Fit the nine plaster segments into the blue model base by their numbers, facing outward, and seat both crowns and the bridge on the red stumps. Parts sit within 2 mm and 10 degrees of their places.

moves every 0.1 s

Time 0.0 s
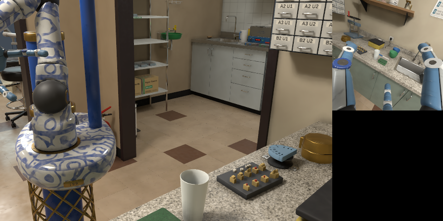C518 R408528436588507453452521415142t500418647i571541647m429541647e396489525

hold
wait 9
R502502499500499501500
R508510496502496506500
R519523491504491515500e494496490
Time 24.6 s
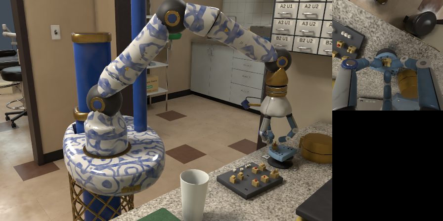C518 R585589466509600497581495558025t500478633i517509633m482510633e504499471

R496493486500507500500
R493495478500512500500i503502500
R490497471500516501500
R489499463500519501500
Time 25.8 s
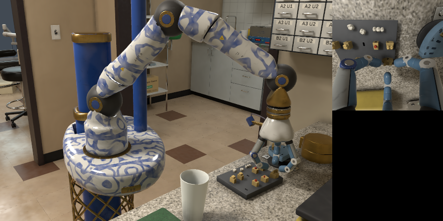C518 R576597436505600494600495508032t500476633i521512633m479512633e503500462

R500502500
hold
hold
hold
R500503501
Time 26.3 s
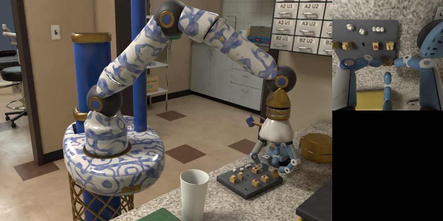C518 R576597436505600494600495508032t500476633i521512633m479512633e503501462

R499506501
R499507500
R499507500
R500506500
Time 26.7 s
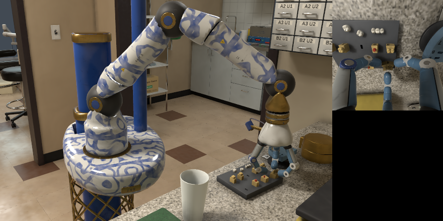C518 R576601436505600494600495508032t500476633i521512633m479512633e504501462

R500504500
hold
hold
R500500500t500504500i497499500m503498500
Rt500506500i495497500m505497500
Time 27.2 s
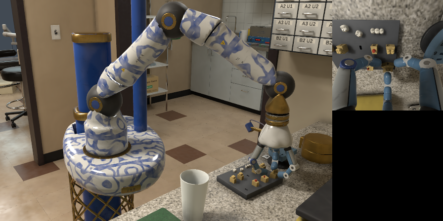C518 R576602436505600494600495508031t500477633i520512633m480512633e505502462

hold
Rt500504500i496497500m505497500
Rt500503500i495497500m505497500
Rt500504500m501500500
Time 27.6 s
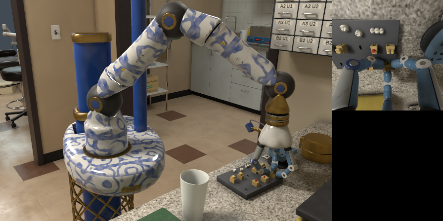C518 R576602436505600494600495508019t500483633i515508633m484509634e505502462

Rt500500499i499500499m502499498
Rt500501498i497499497m505497497
Rm505497497
hold
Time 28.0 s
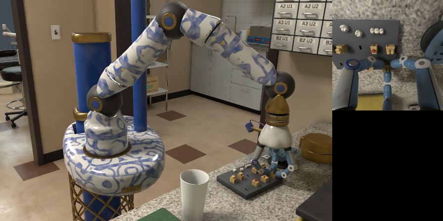C518 R576602436505600494600495508018t500483633i515507632m485509633e505502462

Ri497500499
Rm504498498
Ri497501499
hold
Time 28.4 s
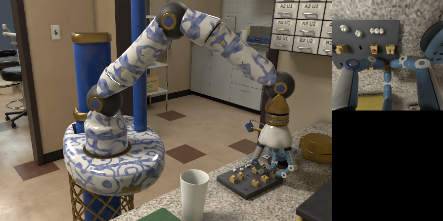C518 R576602436505600494600495508018t500483632i515507632m485509633e505502462

R500498500
R500495500
R500492500
R500490500
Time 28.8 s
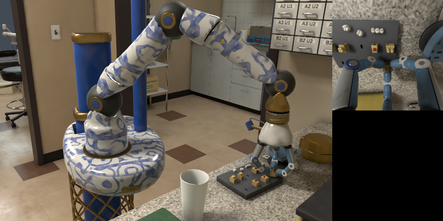C518 R576600436505600494600495508018t500483632i515507632m485509633e504501462

R500488500
R500485501500501500500
R503480507500504500500
R507476515500507500500
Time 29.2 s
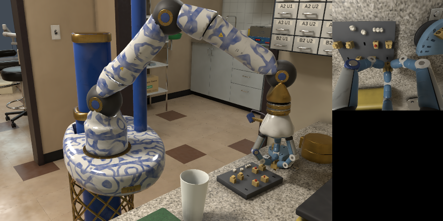C518 R577593437505600494600495506018t500483632i515507632m485509633e502499463

R511477524500510500500
R514481533500514500500
R517487540500518500500
R519492544500520500500
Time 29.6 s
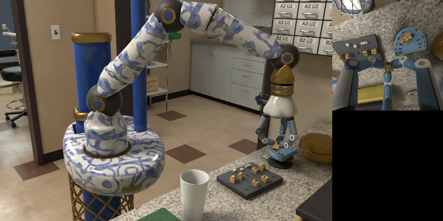C518 R582585451504600493599495485018t500483632i515507632m485509633e504499470

R518496542501519500500
R516499537501516500500m504497497
R512501528500512500500
R508503519500509500500
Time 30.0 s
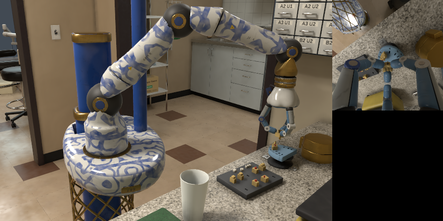C518 R589584467502600493592496461018t500483632i515507632m485509633e510503478

R504506509
R501509503
R500508500
R499505499
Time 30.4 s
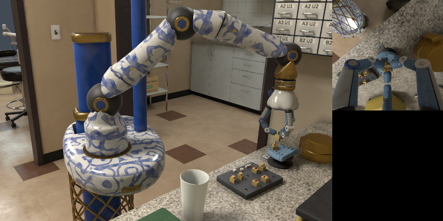C518 R590587469502600493591496458018t500483633i515507632m485509633e511505479

hold
hold
hold
R500500500504498500500
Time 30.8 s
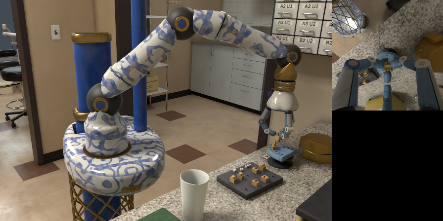C518 R590588469502600493591496458018t500483633i515507632m485509633e511504479

R500502499507496500500
R500504499506497500500
R500506499503498500500
R500506500502499500500
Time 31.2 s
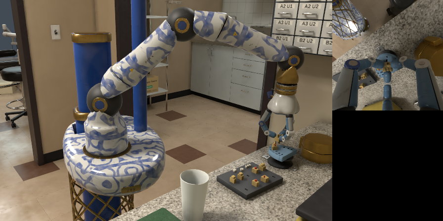C518 R590589469502600501592499462018t500483633i515507632m485508633e512505475

R500505500
R499503500
R499502500
R499501499
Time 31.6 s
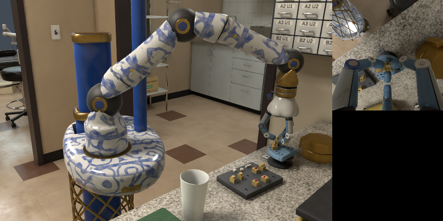C518 R590591469502600502593499462018t500483633i515507632m485508633e512506475

R498501499m503497498
hold
hold
hold
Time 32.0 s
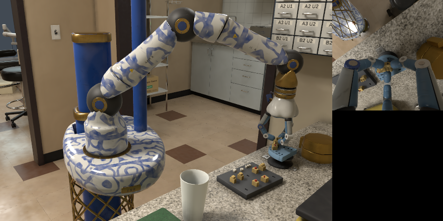C518 R590591469502600502593499462018t500483633i514507632m484508633e512505475

hold
R500500500
hold
R500501500
R500502500
R500502500
hold
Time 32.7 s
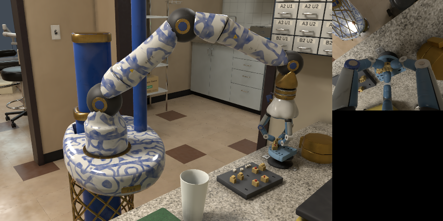C518 R590592469502600502593499462018t500483633i514507632m484508633e512506475

R499501500
hold
hold
hold
R500501500
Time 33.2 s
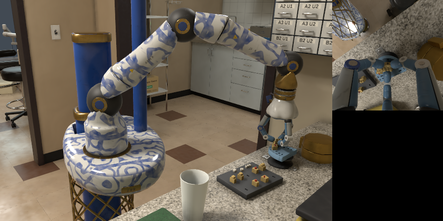C518 R590593469502600502593499462018t500483633i514508632m484508633e512506475

R500503500
R500503500
R500502500t500501499i498501499m503498499
Ri499500500m501499500
